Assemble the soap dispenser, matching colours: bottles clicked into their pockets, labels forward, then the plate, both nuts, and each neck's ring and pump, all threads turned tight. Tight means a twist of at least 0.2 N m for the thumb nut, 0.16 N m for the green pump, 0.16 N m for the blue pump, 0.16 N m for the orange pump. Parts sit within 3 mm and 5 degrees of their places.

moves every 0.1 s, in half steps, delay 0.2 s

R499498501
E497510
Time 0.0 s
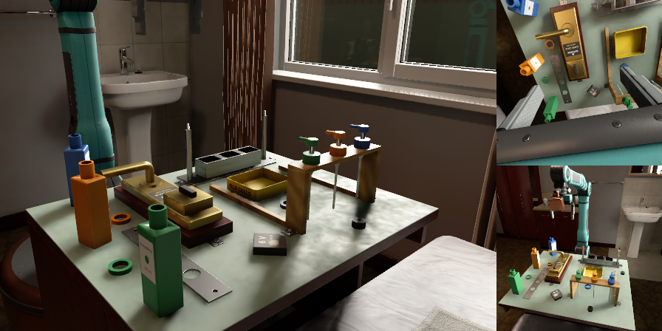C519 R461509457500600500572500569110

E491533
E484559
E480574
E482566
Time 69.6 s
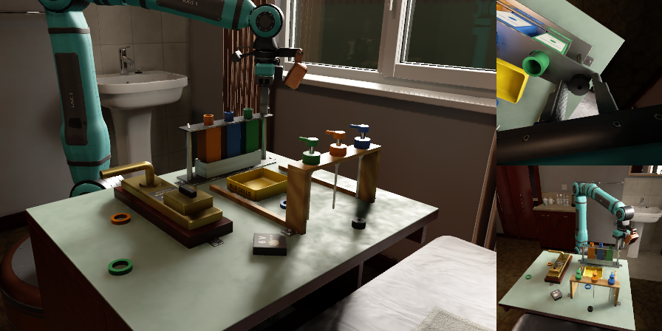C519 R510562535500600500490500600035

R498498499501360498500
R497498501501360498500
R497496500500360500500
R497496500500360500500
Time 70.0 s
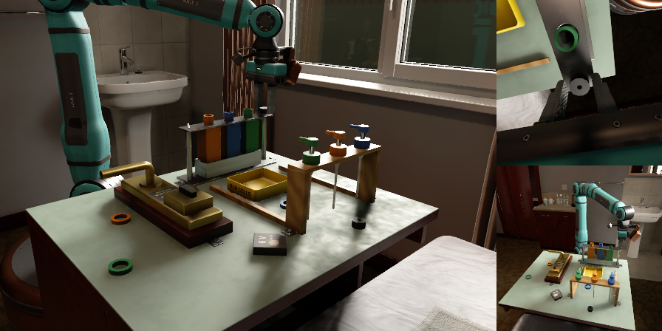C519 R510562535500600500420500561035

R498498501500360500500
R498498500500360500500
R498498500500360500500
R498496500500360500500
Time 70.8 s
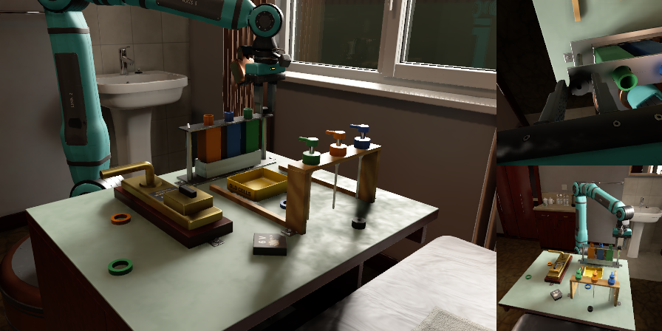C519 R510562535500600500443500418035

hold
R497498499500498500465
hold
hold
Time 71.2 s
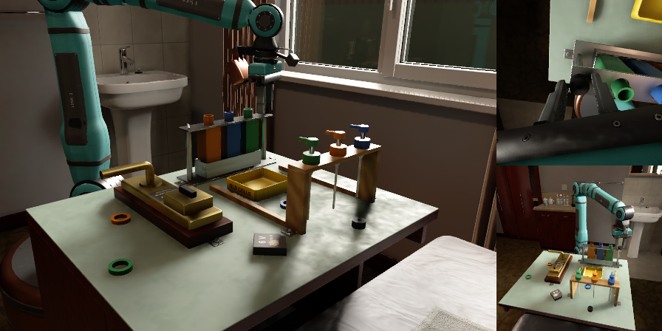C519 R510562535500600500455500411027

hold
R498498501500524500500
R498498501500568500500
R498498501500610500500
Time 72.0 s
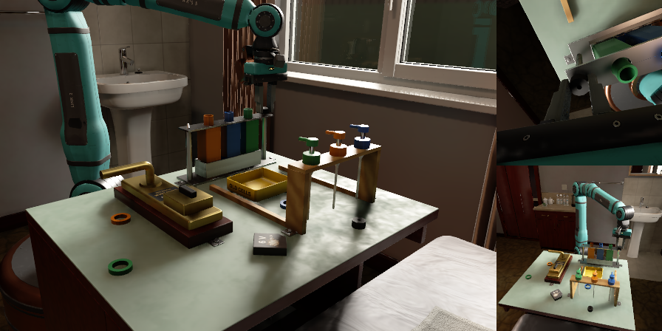C519 R510562535500600500408500462025

R498498502500640500500
R498498500500640500500
R498498500500640500500
R498498501500640500500
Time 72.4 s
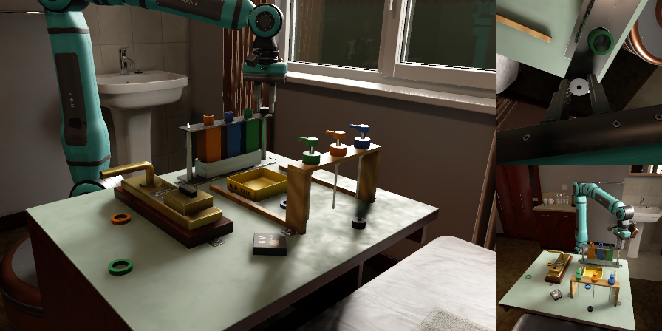C519 R510562535500600500409500541025

R498498501500640500500
R499498501500640500500
R499498502500640500500
R500498500500640500500
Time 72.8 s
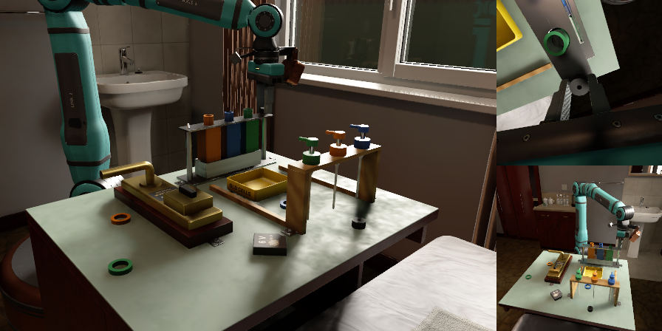C519 R509562535500600500468500595025

R500498500500640500500
R500498500500640500500
R500498500500640500500
R500498500500640500500
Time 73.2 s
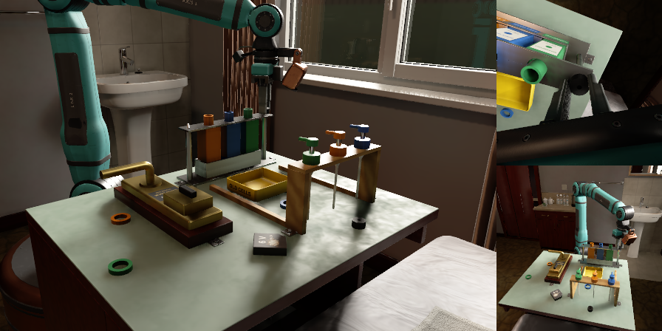C519 R509562536500600500548500588025

R499498498500642500500
R498498499500642500500
R498498499500640500500
R498498500500640500500
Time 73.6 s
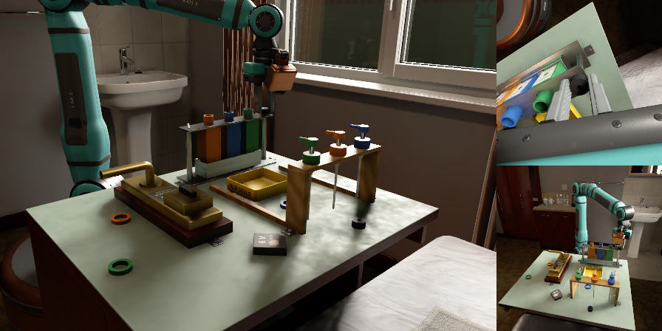C519 R510562536500600500597500524025

R498498500500640500500
R498498498500640500500
R497498499500640500500
R497498499500640500500
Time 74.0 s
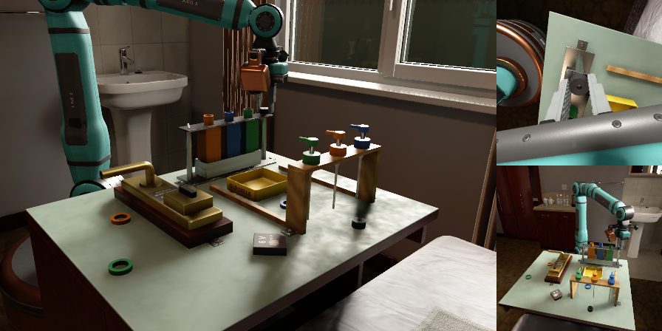C519 R510562536500600500584500446025

R497498500500640500500
R498498499500616500500
R498498499500572500500
hold
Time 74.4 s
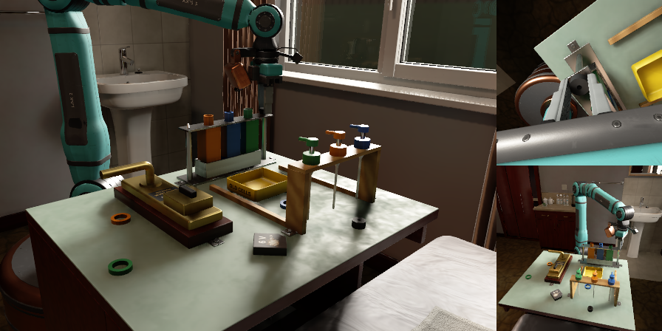C519 R510562536500600500520500402025

hold
hold
hold
R496498500500500500510
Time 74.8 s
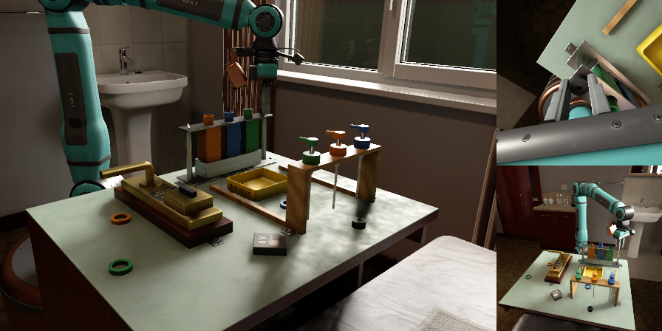C519 R510562536500600500506500400025

hold
R496498500500494500500
R498496500500456500500
R498496500500412500500
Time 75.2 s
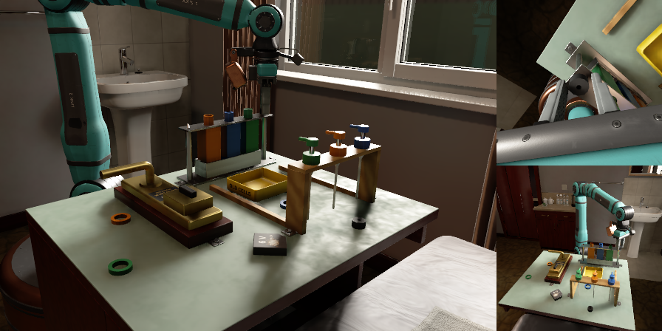C519 R510562535500600500507500400035

R498498500500378500500
R498498501500364500500
R497498501498360499500
R499498502500360497500
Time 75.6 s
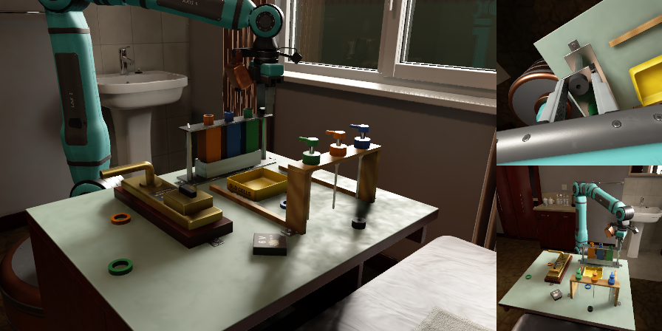C519 R510562535500600500562501421035

R498498501502360499500
R498498501500360500500
R498496501500360500500
R496496500500360498500
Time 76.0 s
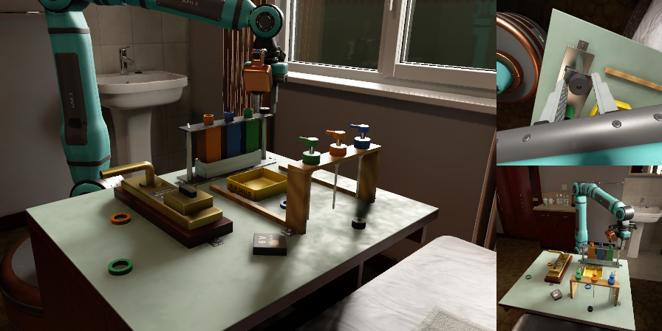C519 R510562536500600500600500492035

R496496500500360498500
R496498499501360498500
R497498501500360500500
R497498500500360500500
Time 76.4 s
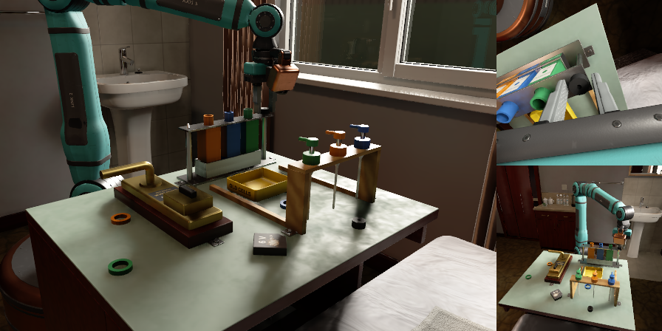C519 R510562535500600500574500567035

R498498501500358500500
R498498501502358499500
R498498500502360500500
R498498500500360500500
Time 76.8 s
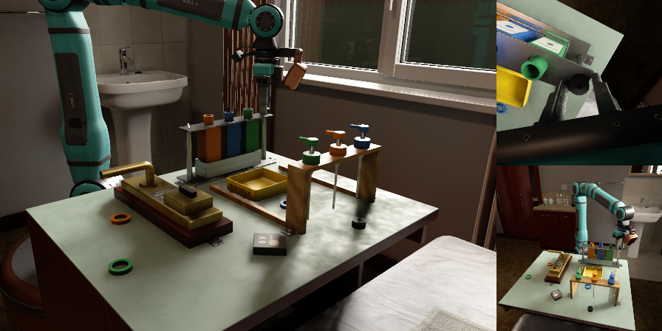C519 R510562536500600500500500600035

R498496500500360500500
R498496499500360500500
R497496500500360500500
R497498500501360499500
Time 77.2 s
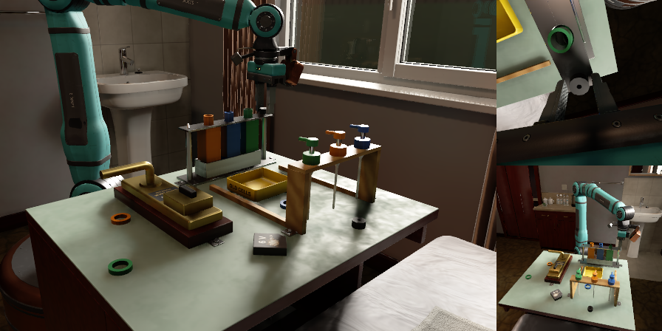C519 R510562536500600500427500568035

R497498499502360499500
R497498499500360500500
R498498500500360500500
R498498502500360500500
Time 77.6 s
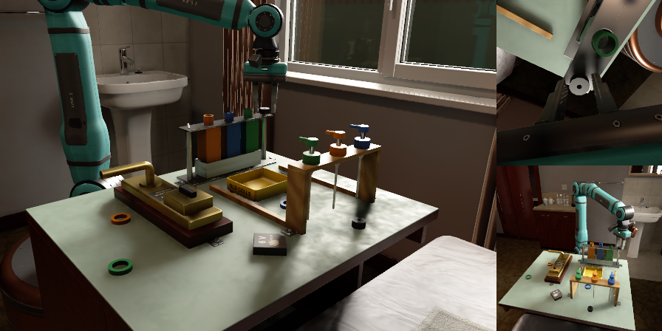C519 R510562535500600500400500493035

R498498501500360500500
R497498501500368500500
R497498500500406500500
R497498500500450500500
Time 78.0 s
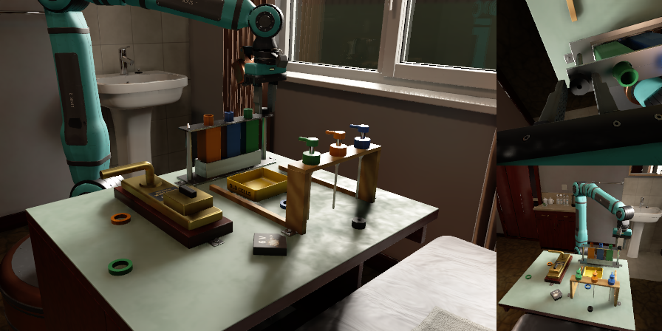C519 R510562536500600500437500423035

hold
R498496501500496500465
hold
hold
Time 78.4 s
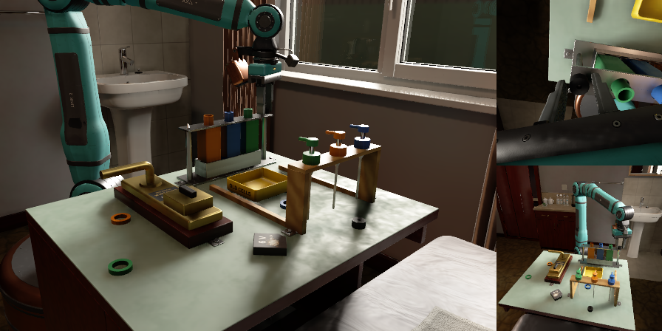C519 R510562536500600500455500411027

hold
R498498501500508500500
R498498501500546500500
R498498501500590500500
R498498501500622500500
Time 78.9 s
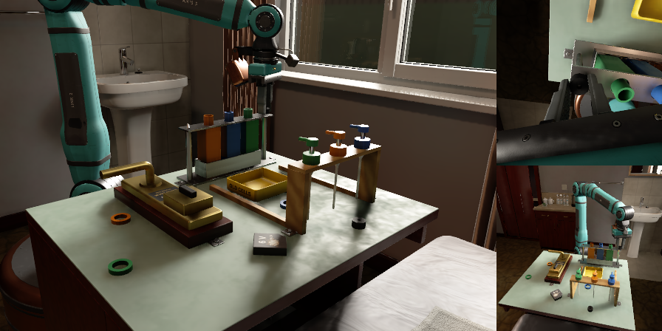C519 R510562536500600500453500412025

R497498500500634500500
R497498500500638500500
R498498499500640500500
R498498499500640500500
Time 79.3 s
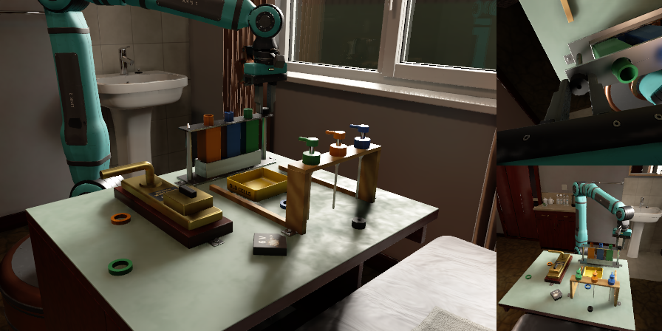C519 R510562536500600500408500461025

R498498500500640500500
R498498500500640500500
R498498501500642500500
R498498501501642502500
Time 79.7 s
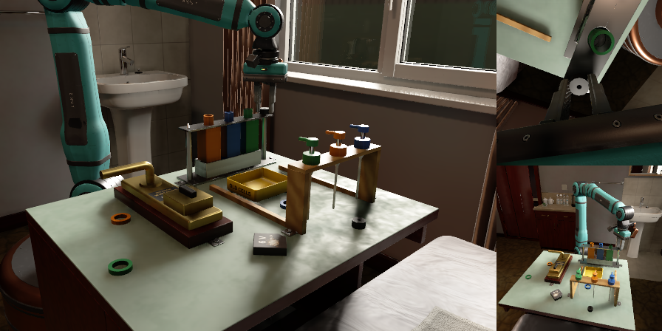C519 R510562536500600500409500541025

R499498501500640500500
R497498500500640500500
R497498501500640500500
R498498500500640500500
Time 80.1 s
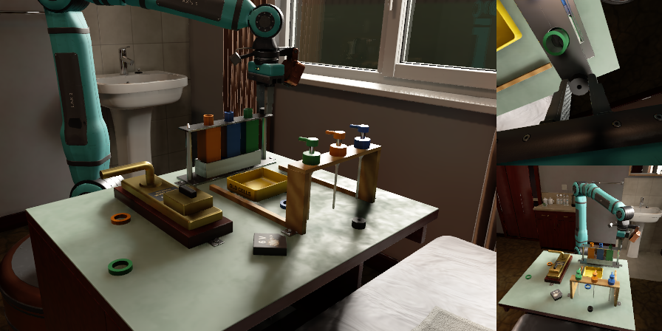C519 R510562536500600500468500595025

R498498500500640500500
R498498500500640500500
R498498501500640500500
R498498501500640500500
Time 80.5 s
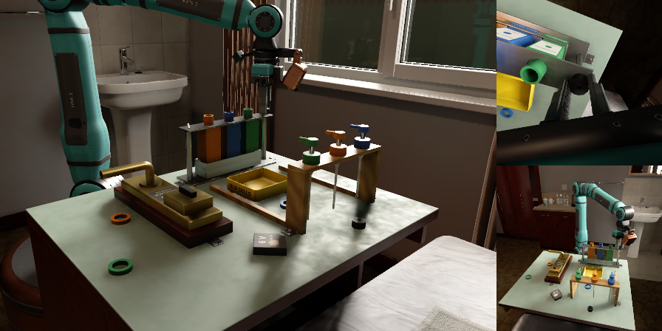C519 R510562536500600500548500588025

R499498501500640500500
R498498499500640500500
R498498499500640500500
R498498500500640500500
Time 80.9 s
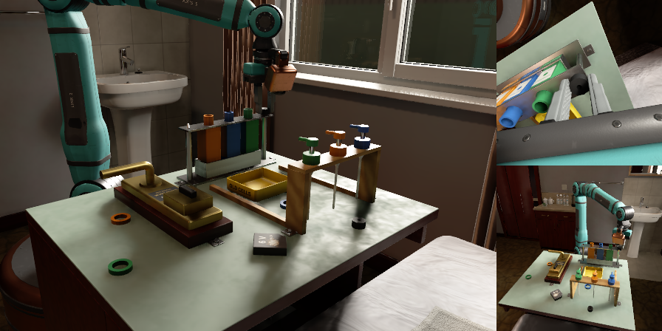C519 R510562536500600500597500525025

R498498500500642500500
R498498501500642500500
R498498501500640500500
R498498501500640500500
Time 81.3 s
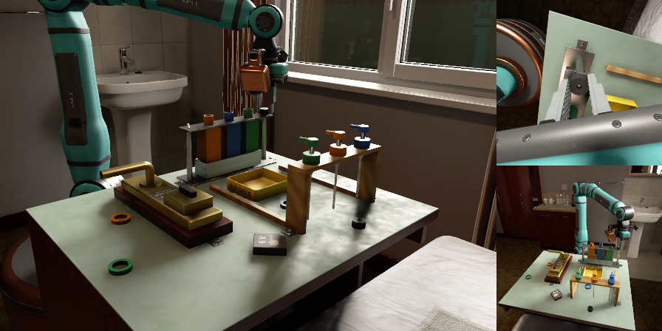C519 R510562536500600500584500445025

R497498500500632500500
R498498499500594500500
R498498499500550500500
R498498500500518500500
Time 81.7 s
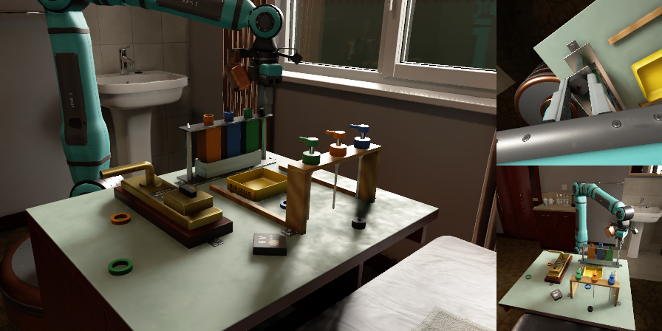C519 R510562536500600500520500402025

hold
hold
hold
R498498500500500500510
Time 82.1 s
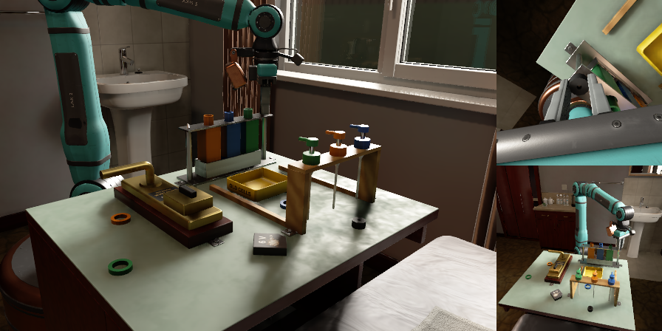C519 R510562536500600500506500400025

hold
hold
hold
R498496500500476500500
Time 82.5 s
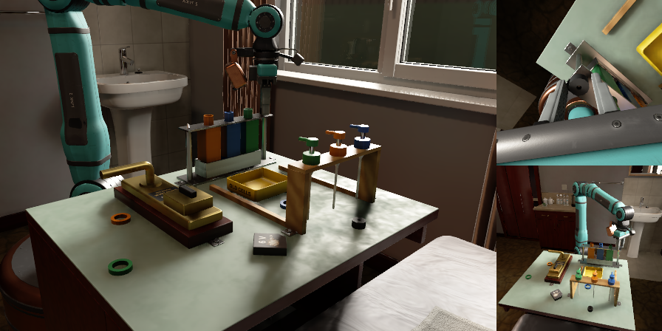C519 R510562535500600500506500400035

R498496500500432500500
R498496500500392500500
R498498502500368500500
R497498501500362500500
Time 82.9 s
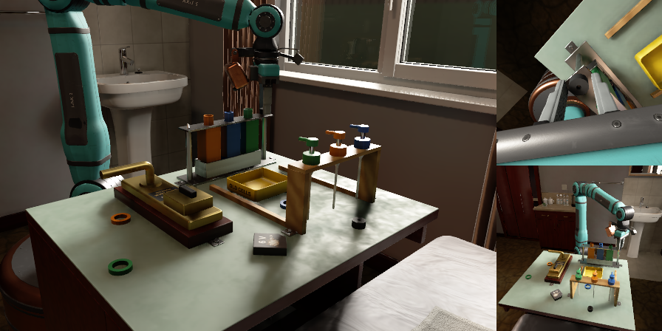C519 R510562535500600500536500407035

R497498501500360500500
R497498500501360499500
R498498501502360499500
R498498501499360498500
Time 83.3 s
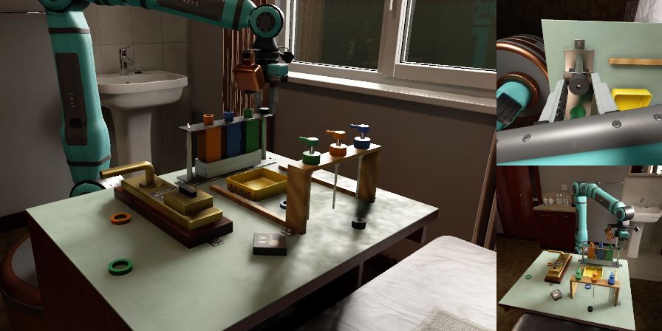C519 R510562535500600500593500462035

R498498500500360498500
R496496500500360498500
R496496499500360500500
R497498501500360500500
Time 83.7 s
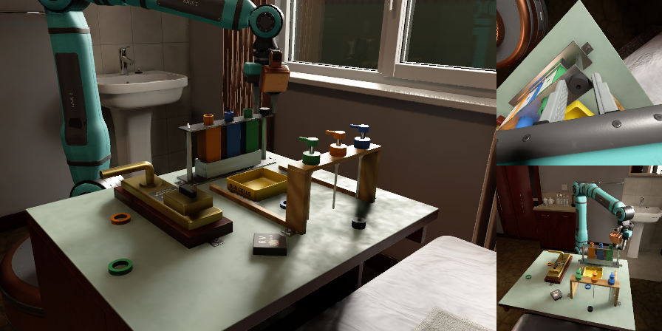C519 R510562536500600500591500542035

R497498500500360500500
R497498500501360499500
R497498499502360499500
R498498501502360499500
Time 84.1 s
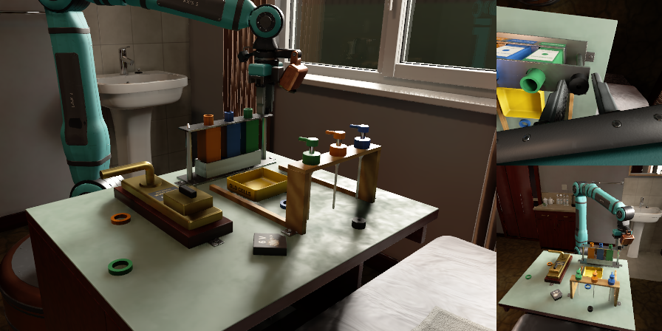C519 R510562536500600500531500595035

R498498500500360500500
R498496500500360500500
R497496501500360500500
R497496501500360500500
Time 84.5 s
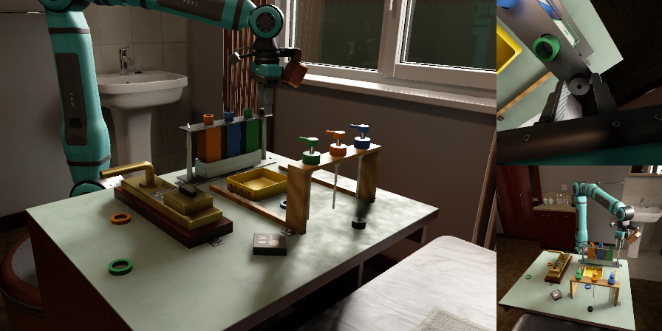C519 R510562536500600500451500587035

R497498500501360498500
R497498500502360499500
R497498499500360500500
R498498500500360500500
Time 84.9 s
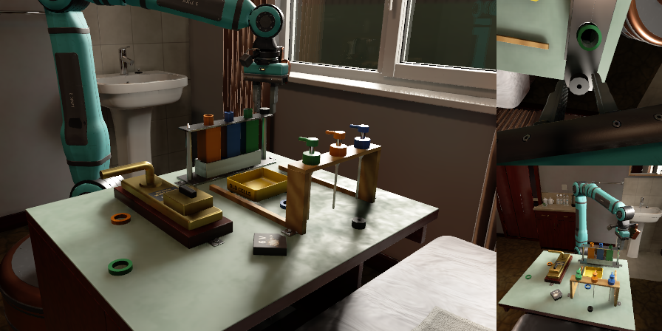C519 R510562536500600500403500524035

R498498500500358500500
R498498500500360500500
R498498499500360500500
R497498501500384500500
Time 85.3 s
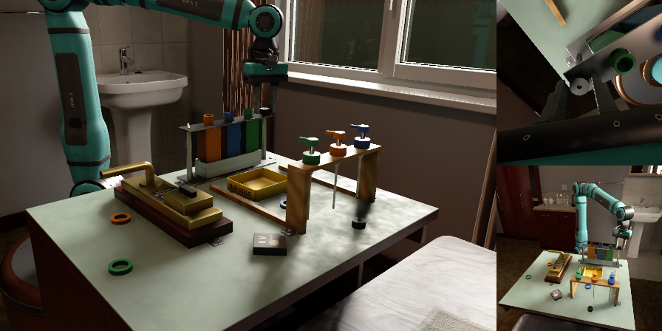C519 R510562535500600500417500445035

R497498500500428500500
hold
hold
R498496501500498500465
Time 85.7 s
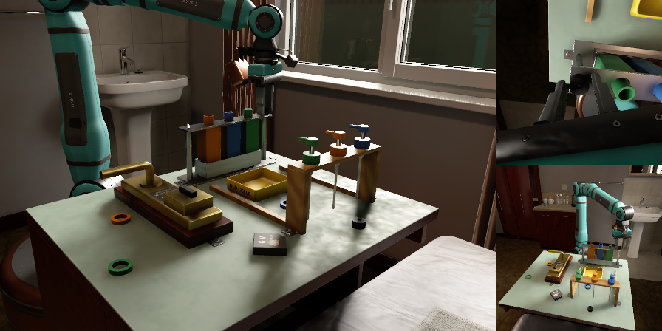C519 R510562535500600500455500411035

hold
hold
hold
R498498501500526500500
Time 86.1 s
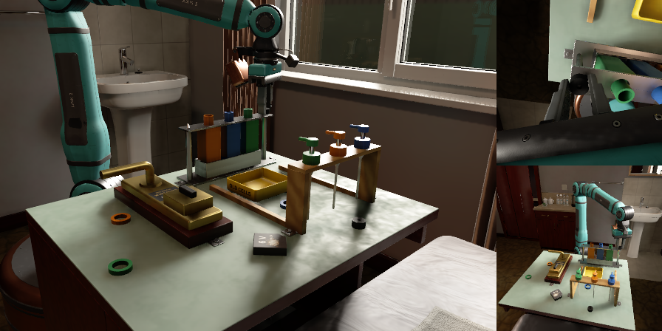C519 R510562536500600500456500410025

R498498501500568500500
R497498499500608500500
R497498499500630500500
R497498500499638501500
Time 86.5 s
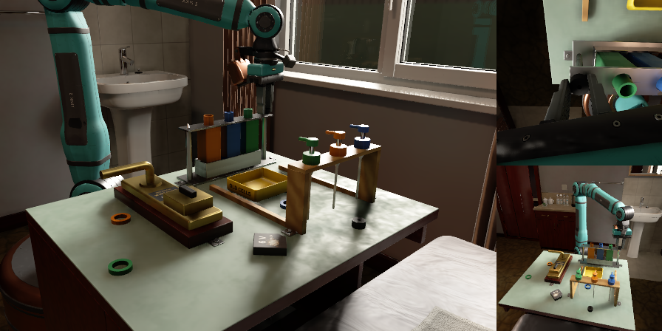C519 R510562535500600500430500428025

R497498501499640502500
R497498501499640502500
R498498502500640500500
R498498500500640500500
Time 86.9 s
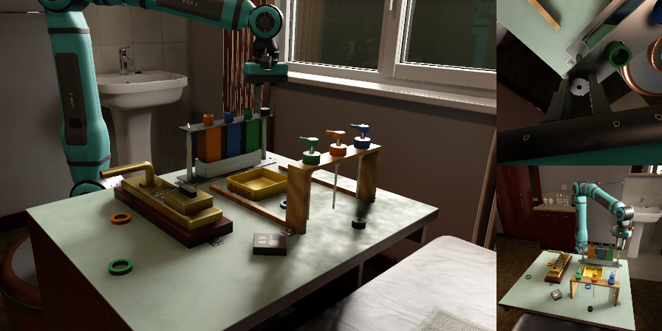C519 R510562535500600500400500501025

R498498500500640500500
R498498501500642500500
R498498501500642500500
R499498501500640500500
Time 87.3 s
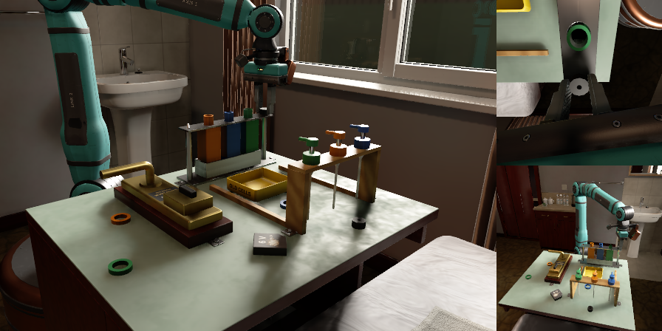C519 R510562535500600500433500574025

R497498501500640500500
R498498499500640500500
R498498500500640500500
R498498500500640500500
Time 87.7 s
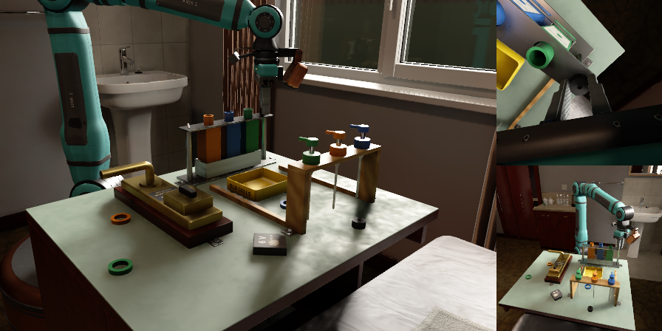C519 R509562536500600500509500600025

R498498501500640500500
R498498501500640500500
R497498500500640500500
R498498499500640500500
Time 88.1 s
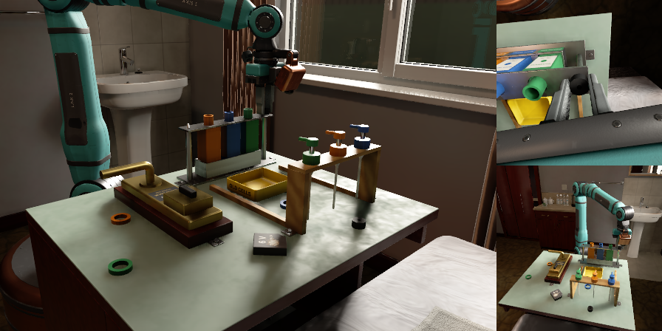C519 R510562536500600500579500561025

R498498499500640500500
R498498500500642500500
R498498500500642500500
R498498500500640500500
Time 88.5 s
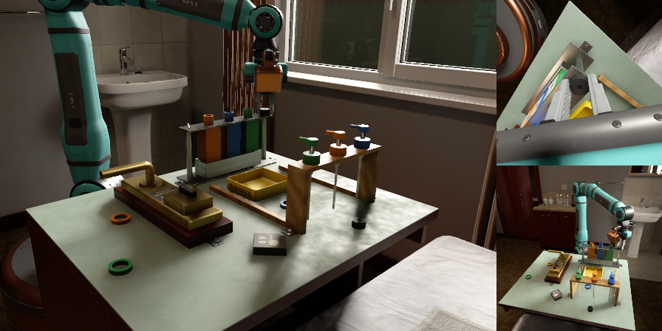C519 R510562536500600500599500484025

R497498499500640500500
R497498499500640500500
R497498500500640500500
R497498501500616500500
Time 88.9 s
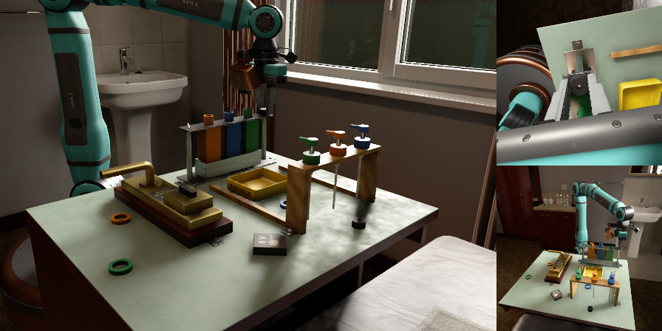C519 R510562536500600500555500417025

R498498499500572500500
hold
hold
hold
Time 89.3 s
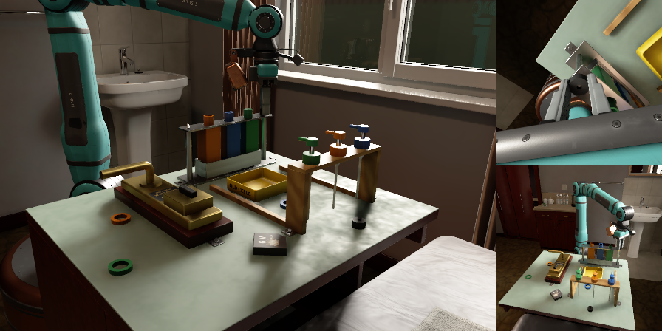C519 R510562536500600500507500400025

hold
R498496500500500500510
hold
R496498500500494500500
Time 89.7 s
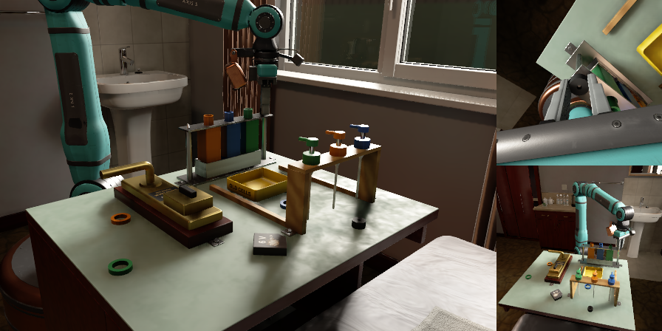C519 R510562535500600500506500400035

R496498502500454500500
R496498502500410500500
R498498502500378500500
R498498499500364500500
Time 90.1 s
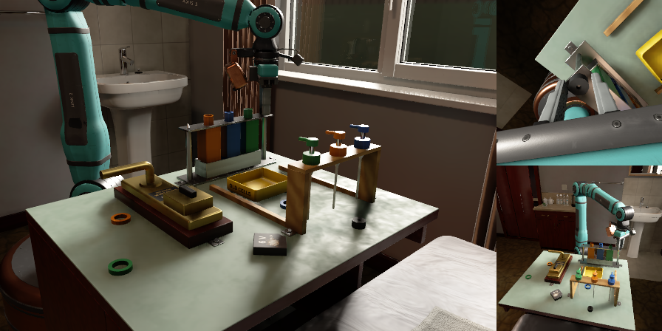C519 R510562536500600500528500404035

R498498499500360500500
R497496500500360500500
R498496501502360499500
R498496501502360499500
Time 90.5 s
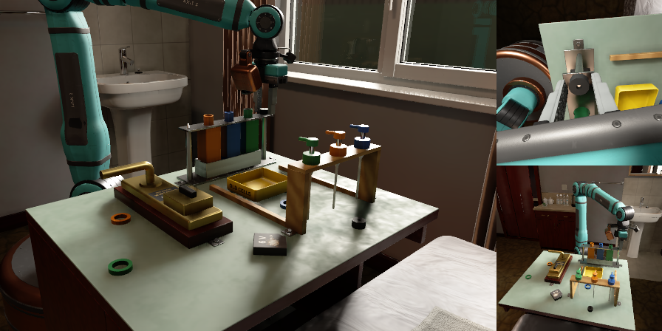C519 R510562535500600500588500453035

R498498501499360498500
R498498500500360498500
R496498499500360498500
R496498499500360500500
